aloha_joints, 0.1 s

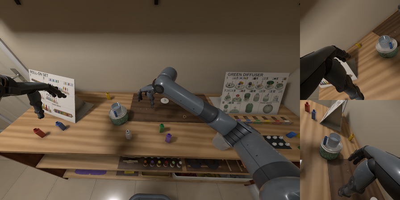R joints 52 32 -43 103 60 -74 16, 573 40 174, -11 7 -99, 63 77 -1, 80, tips 17 -2 123, 28 95 125, 6 95 125, -13 40 67. L joints -6 57 37 135 67 -99 20, 427 428 292, -1 1 -100, -100 0 1, 96, tips 17 13 122, 29 -106 123, 6 -107 125, -18 -107 121. Torso joints 703. Base. Head 2 43. Camera 133 2 603, 73 2 -68, 3 -100 0
[-0.100, 0.996, 0.646, 2.352, 1.162, -1.736, 0.344, 1.00, 0.017, 0.013, 0.122, 0.029, -0.106, 0.123, 0.006, -0.107, 0.125, -0.018, -0.107, 0.121, 0.900, 0.557, -0.758, 1.801, 1.047, -1.289, 0.286, 0.83, 0.017, -0.002, 0.123, 0.028, 0.095, 0.125, 0.006, 0.095, 0.125, -0.013, 0.040, 0.067, 0.703, 0.000, 0.000, 0.000, 0.029, 0.752]

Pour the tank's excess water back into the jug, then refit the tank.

[-0.100, 0.995, 0.647, 2.352, 1.163, -1.737, 0.344, 1.00, 0.017, 0.013, 0.122, 0.029, -0.106, 0.123, 0.006, -0.107, 0.125, -0.018, -0.107, 0.121, 1.003, 0.431, -0.824, 1.662, 1.050, -1.259, 0.203, 0.83, 0.017, -0.002, 0.123, 0.028, 0.095, 0.125, 0.006, 0.095, 0.125, -0.013, 0.040, 0.067, 0.703, 0.000, 0.000, 0.000, 0.028, 0.752]
